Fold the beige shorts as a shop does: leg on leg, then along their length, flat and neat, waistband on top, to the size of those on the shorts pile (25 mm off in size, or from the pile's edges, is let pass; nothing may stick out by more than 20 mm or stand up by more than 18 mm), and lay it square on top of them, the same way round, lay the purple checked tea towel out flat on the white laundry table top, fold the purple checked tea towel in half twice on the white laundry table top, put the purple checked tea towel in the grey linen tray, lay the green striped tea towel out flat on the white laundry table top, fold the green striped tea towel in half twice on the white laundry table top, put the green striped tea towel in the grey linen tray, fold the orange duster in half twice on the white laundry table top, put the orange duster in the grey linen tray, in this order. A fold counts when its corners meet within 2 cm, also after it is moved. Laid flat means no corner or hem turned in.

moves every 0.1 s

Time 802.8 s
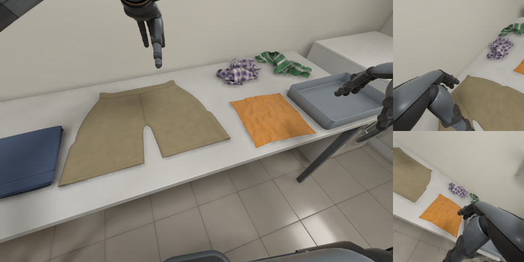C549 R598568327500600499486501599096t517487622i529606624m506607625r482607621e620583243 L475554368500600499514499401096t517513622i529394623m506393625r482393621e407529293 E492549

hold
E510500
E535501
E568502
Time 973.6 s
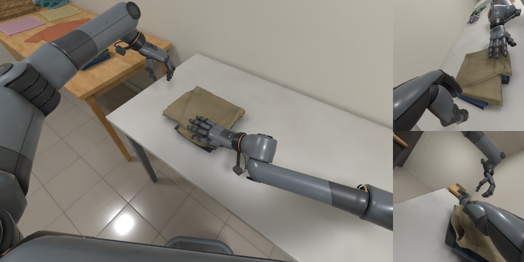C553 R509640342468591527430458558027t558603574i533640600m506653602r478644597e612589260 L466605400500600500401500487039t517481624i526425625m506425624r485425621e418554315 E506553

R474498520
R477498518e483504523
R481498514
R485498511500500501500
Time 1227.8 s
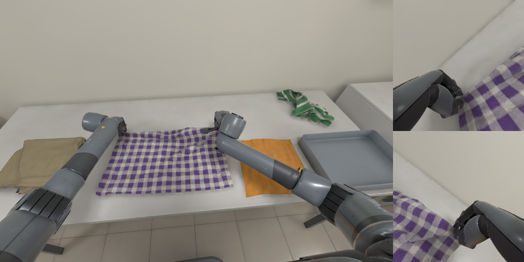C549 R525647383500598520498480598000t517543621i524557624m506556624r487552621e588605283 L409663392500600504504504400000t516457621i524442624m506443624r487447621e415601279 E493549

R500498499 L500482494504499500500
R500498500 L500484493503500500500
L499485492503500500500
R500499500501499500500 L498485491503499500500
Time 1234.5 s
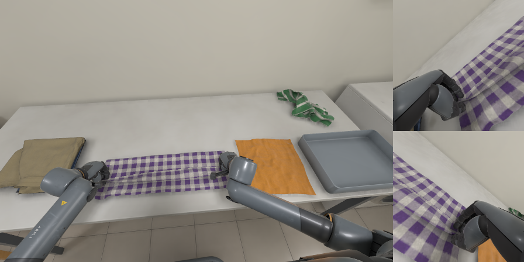C549 R529667340500600498494502600014t517531624i525562624m506562625r486561621e600607258 L406666331501600498506498400012t517467623i525439624m506439624r486439621e398608219 E493549

R500499498495499499500t500494500i501506500m500506500r499508500 L500499498496500500500t500507500i501493500m500493500r499492500
R500499499495500500500t500499500i500502500m500501500r500502500 L501499499496500499500t500502500i500498500m500498500r500497500
R501499499495500500500t500494500i501506500m500506500r499507500 L500499499495500500500t500506500i501494500m500493500r499493500
R500499498496500500500t500498500i500502500m500502500r500502500 L500499499495500500500t500502500i500498500m500498500r500498500
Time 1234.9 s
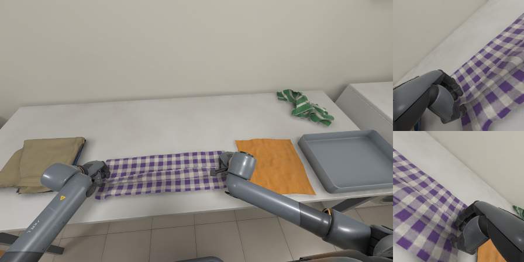C549 R530667339500600491494510599023t517527624i525567625m506566625r486567621e600607261 L406665330501600491506491401024t517473624i525433625m506433624r486433621e397608221 E493549

R500499499496500500500t500493500i501507500m500508500r499507500 L500499498496500500500t500507500i501493500m500493500r499493500
R500499499495500499500t500498500i500502500m500502500r500501500 L500499498496500499500t500502500i500498500m500499500r500498500
R501499498495500499500t500493500i501507500m500507500r499506500 L500499498495500499500t500507500i501493500m500494500r499493500
R501499498495500500500t500498500i500501500m500501500r500502500 L499499499495499500500t500502500i500499500m500498500r500499500
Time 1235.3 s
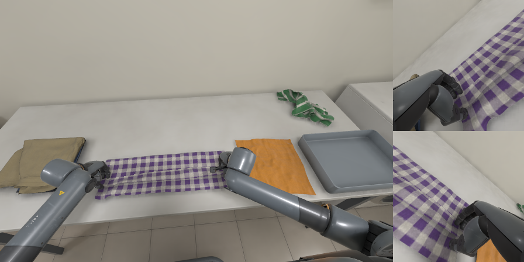C549 R530666338501599484494516598034t517522624i526572625m506572625r485572621e600607263 L406665329502599484506484402034t517478624i526428625m506428624r485427621e395607224 E493549

R500498499495500500500t500493500i501506500m500506500r499507500 L500498499495500500500t500507500i501493500m500493500r499493500
R500498499495500499500t500498500i500501500m500501500r500502500 L500498498495500500500t500502500i500499500m500498500r500499500
R500498498495500499500t500493500i501507500m500507500r499507500 L500498498495500500500t500507500i501493500m500494500r499494500
R500498498495500500500t500498500i500502500m500502500r500501500 L500498498495500499500t500502500i500499500m500499500r500499500
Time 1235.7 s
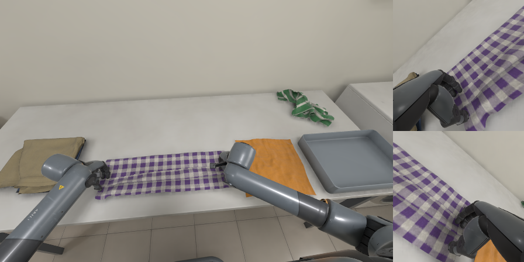C549 R530666337502597477494523597042t517517624i526576625m506576625r485577621e599606265 L406665328502597477507477403043t517483624i526423625m506423625r485423621e394606227 E493549

R500498498495500500500t500493500i501507500m500507500r499506500 L500498498495500499500t500507500i501493500m500493500r499493500
R501498498495500500500t500499500i500501500m500501500r500501500 L500498498495500500500t500502500i500499500m500498500r500498500
R500497499496500500500t500493500i501506500m500506500r499507500 L500498499495500500500t500507500i501493500m500493500r499493500
R500498499497500499500t500498500i500501500m500501500r500502500 L500497499496500500500t500502500i500499500m500499500r500499500
